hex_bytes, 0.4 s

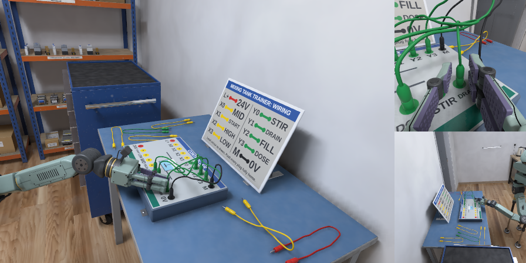R -78 479 635, 98 15 -15, -14 -4 -99, 25. Base. Camera 560, 3 43 90, 100 -6 0

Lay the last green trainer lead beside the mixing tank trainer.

8147E770C800800800CAE800800800
